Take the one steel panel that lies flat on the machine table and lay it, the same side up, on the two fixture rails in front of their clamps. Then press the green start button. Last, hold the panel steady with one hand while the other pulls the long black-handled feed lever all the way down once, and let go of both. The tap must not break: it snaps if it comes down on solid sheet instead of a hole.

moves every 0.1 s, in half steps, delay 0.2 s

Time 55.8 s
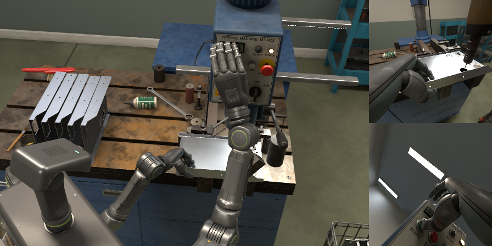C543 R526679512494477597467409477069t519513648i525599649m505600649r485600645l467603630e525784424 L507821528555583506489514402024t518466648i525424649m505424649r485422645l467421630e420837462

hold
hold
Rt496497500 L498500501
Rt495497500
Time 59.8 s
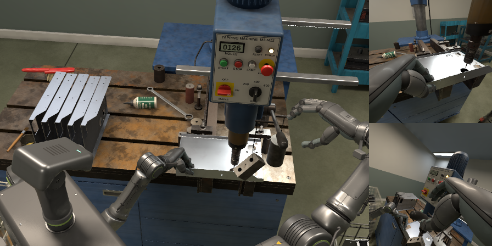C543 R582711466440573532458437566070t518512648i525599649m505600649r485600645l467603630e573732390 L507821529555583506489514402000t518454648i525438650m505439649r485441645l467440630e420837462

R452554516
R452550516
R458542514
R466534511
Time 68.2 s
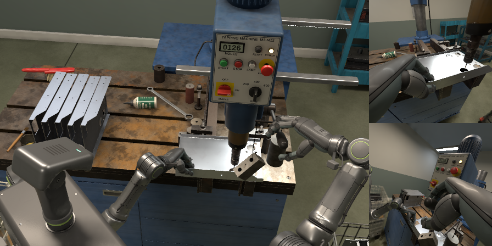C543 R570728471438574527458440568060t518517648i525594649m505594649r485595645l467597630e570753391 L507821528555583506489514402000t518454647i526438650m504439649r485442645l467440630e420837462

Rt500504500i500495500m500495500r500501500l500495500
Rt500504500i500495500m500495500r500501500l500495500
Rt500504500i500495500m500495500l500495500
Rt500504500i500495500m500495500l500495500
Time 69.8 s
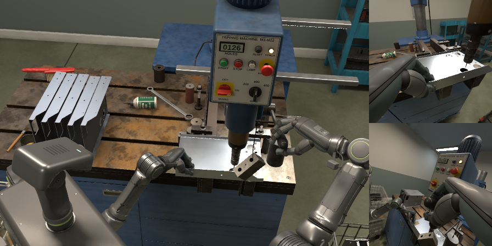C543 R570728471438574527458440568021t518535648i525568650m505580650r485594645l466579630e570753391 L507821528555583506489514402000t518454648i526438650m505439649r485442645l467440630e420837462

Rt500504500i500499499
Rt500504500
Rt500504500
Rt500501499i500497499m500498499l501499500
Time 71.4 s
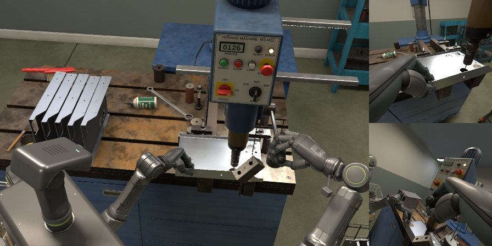C543 R569742467440568542455428553000t517551644i526562648m505575648r485592644l464581630e569768384 L507821528555583506489514402000t518454648i526438650m505439649r485442645l467440630e420837462

R500630500539500499500
R502630509538498497500 Lt501487495m500501499
R503626518536498498500
R505622524533498498500t506517493m500496498l509497499
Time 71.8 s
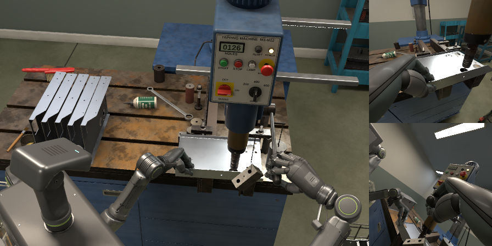C543 R569761467442556559454417532000t516552644i523563648m505574648r485592644l463581630e563786377 L507821528555583506489514402000t518454648i526438650m505439649r485442645l467440630e420837462

R506612528530500497500
R507604532529500498500
R507590532523498498500t505516494i500482492m500497499l510497499
R505576531519498498500t504520491i500483493m500496499r500496500l504501500
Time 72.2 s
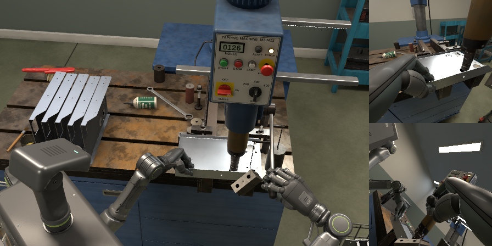C543 R569779471443542571451413512000t517552644i523564648m505574647r485592644l463581630e556795378 L507821528555583506489514402000t518454648i526438650m505439649r485442645l467440630e420837462

R505554524510498500500
R504536515l503501500
Rl504499500
hold
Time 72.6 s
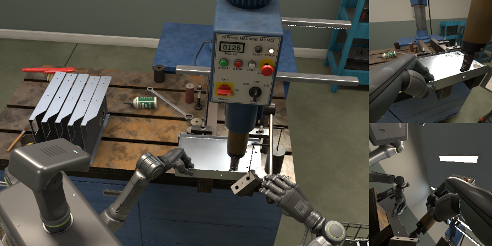C543 R569789475443532576450413499000t517557642i523567649m505572647r485593645l463585630e554794384 L507821528555583506489514402000t518454648i526438650m505439649r485442645l467440630e420837462

Rr500495499
hold
hold
Rr500495500
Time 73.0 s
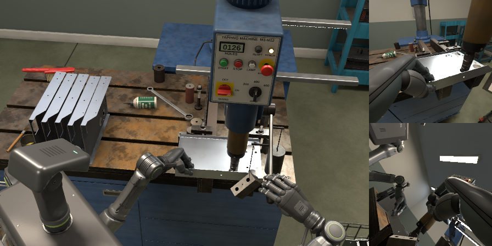C543 R569789475444532576450414499000t517558642i523567649m505572647r485594645l463586630e554794384 L507821528555583506489514402000t518454648i526438650m505439649r485442645l467440630e420837462

hold
hold
Rr500495499
Lt502487496m500501500
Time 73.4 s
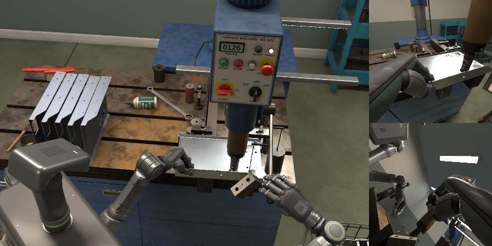C543 R569789475444532576450414500000t517558642i523567649m505572647r485594645l463586630e554794384 L507821528555583506489514402000t518454648i526438650m505439649r485442645l467440630e420837462

R504510505492498503500
R504486492482498503500
R503456480471498504500
R500424470462498506500i500479492m500497499
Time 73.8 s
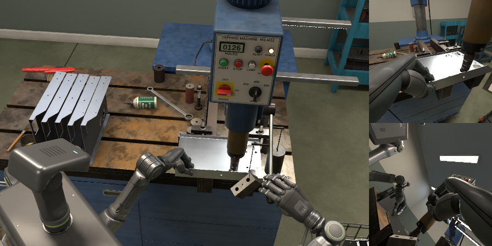C543 R569789475444533576450414500000t517558642i523567649m505572647r485594645l463586630e554794384 L507821528555583506489514402000t518454648i526438650m505439649r485442645l467440630e420837462

R501404467456498508500
R501396472453498507500 L500498500
R502390476452498509500
R504390485452498509500t505516492
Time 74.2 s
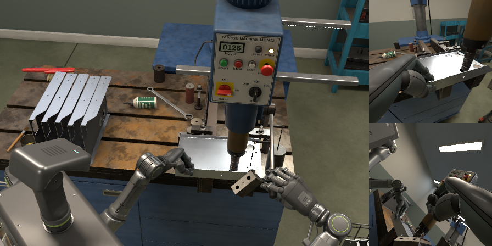C543 R569776470443546568451415518000t516557642i522567649m505571647r485594645l462586630e556795378 L507821528555583506489514402000t518454648i526438650m505439649r485442645l467440630e420837462

R503388490452498509500
R504388499452498509500
R505388504452500509500
R506394511456500508500
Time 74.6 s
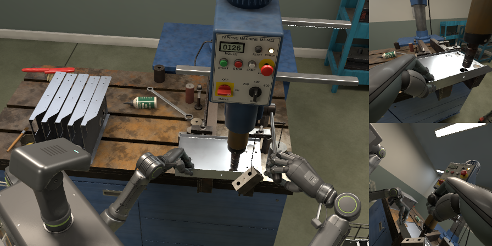C543 R568756467442561554454421539000t516556642i522566649m505571647r485593644l462586630e563785377 L507821528555583506489514402000t518454648i526438650m505439649r485442645l467440630e420837462

R506404515458500507500
R506418515463498507500t506517492
R508436514468498507500
R506462508
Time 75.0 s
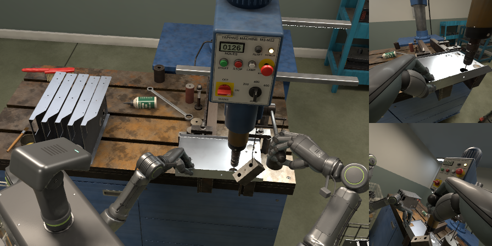C543 R568738468440570539456431557000t516556642i522566649m505571647r485593644l462586630e569768384 L507821528555583506489514402000t518454648i526438650m505439649r485442645l467440630e420837462

R506484501
R505500496492500503500
hold
R505506494
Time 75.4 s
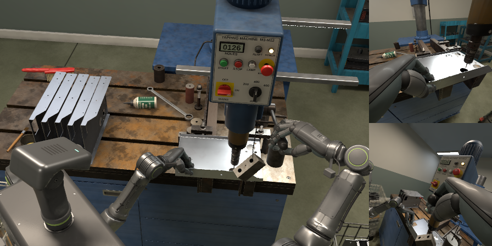C543 R569731470439573532456436563000t516556643i522566649m505571647r485593644l462586630e570758389 L507821529555583506489514402000t518454648i526438650m505439649r485442645l467440630e420837462

Lt503487495
hold
hold
R505502494494500505500t503510495i501488496m500499499r500498500l503499500 Lt501493498i499504499r501502499
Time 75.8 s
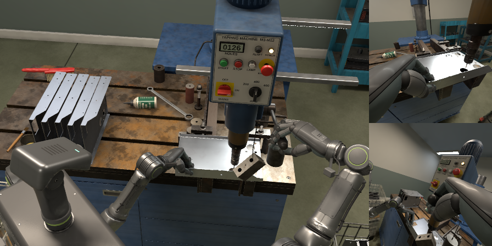C543 R569731470440573532456436563000t516556643i522566649m505571647r485593644l462586630e570757389 L507821529555583506489514402000t518454648i526438650m505439649r485442645l467440630e420837462

R505498496491500504500t500501500i500499500m500499500r500499500l501500500 Lt500499500i500501500m500501500r500501500
R506494498t500499500i499500500m500501500r500501500l500501500 Lt500501500i500499500m500499500r500499500l500499500
R504492499491500504500i499500500
R504490499492500503500t501500499i500500499m500501499r500501500l500501500 Lt500501500i500499500m500498500r500499500l500498500
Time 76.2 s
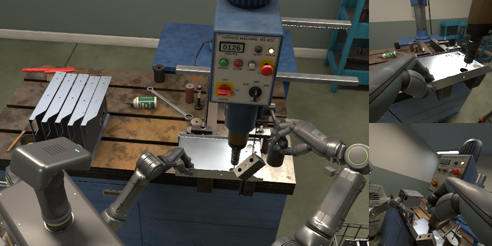C543 R569730470439573530457437565000t515555643i523568650m505571647r485594645l461586629e570757389 L507821529555583506489514402000t518455648i526438650m505439649r485441645l467440630e420837462

R504488499494500502500t501500500m500501500r500501500 L500496497i500499500m500498500r500498500l500498500
R503488500t500497500i499503499m500504500r500504500l499504500 L499484498t500504500i500495499m500495500r500495500l500495500
R503486500497500502500t501485503i500511500m500510501r500508500l503507500 L499470498t500507500i500490500m500490500r500488500l499490500
R506484498t502476503i501516499m499514500r500511500l503508500 L498452497t500510500i500488500m500488500r501490500l499487500
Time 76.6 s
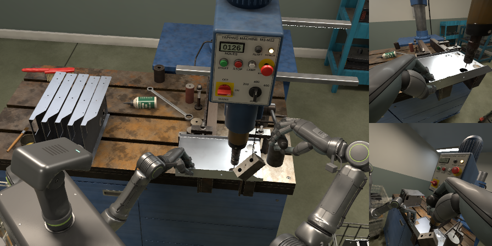C543 R569729470438574527457439567002t516552644i522569649m505574648r486596645l461587629e570755391 L507821528555583506489514402002t518456648i526436650m505437649r485440645l468438630e420837462

R509480496t502473503i503516500m499516500r500511500l503509501 L495440496502502499500t500511500i499488500m500488500r501488500l500486500
R516474491t501481502i503512500m499518500r500510500l503510501 L482428493505504496500t500511500i499489499m500489500r500490499l498486500
R520466487499500498500t500488501i502510501m500512501r500510500l503512499 L466422488509506496500t500511500i499489500m500489500r500490500l500486500
R528456484t500491501i501510501m500508501r500510500l503510498 L446420481515510494500t500511500i500489500m500489500r500488500l500487500
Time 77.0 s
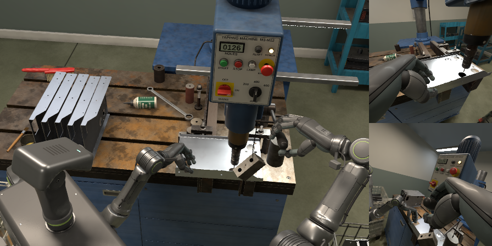C543 R571726470437573526458440568050t518523647i524588649m504594648r485610645l464601630e570750391 L507811528556583507489515402030t518469648i525421649m505421649r486424645l467420630e424834467

R536446481t500490500i500510500m500506500r500510500l502509497 L435422476520512490500t500507500i500493500r500489500
R543440478t500491500i500508500m500505500r500508500l501506498 L435434476520512490500t500503500r500492500
R545436477r500503500 L444448479517510492500
R542444479i500502500m501500500l500501500 L465468486511506494500t500499500
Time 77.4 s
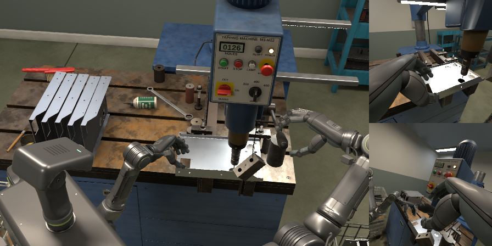C543 R577719468438574526457440568070t518513648i525599649m504603649r485622645l467612628e572743391 L498799525560579511485525404050t518479648i525411649m505411649r485412644l467408630e421834471

R534454482m500498500r500498500l500499500 L482484493
R520472487m500497500r500498500
Rr500497500l500498501
R498496497r500497500l500497502
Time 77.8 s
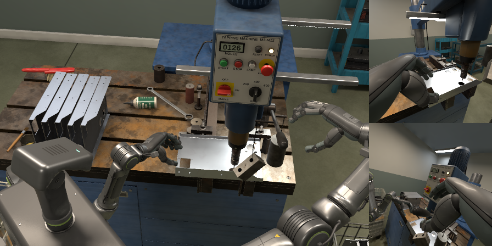C543 R585710464438574526457440568076t517509648i525602649m505603649r485622645l467612627e572724392 L493793523563577514482531407050t518478648i525410649m505410649r485410645l467408630e416835473

Rr500497500
Rr500497500
Rr500497500l500499501
Rr500497500l500498501
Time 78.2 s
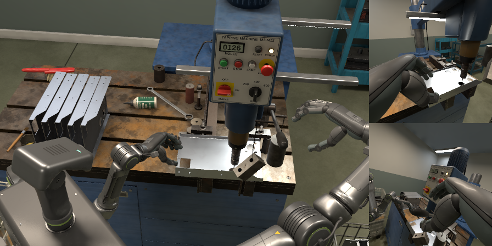C543 R586709464438574526457440568075t517509648i525602649m505602649r486619645l467609629e572723392 L493793523563577514482531407050t518478648i525410649m505410649r485410645l467408630e415835473

Rr500497500l500497501
hold
Rr500497500l500498500
Rl500499500
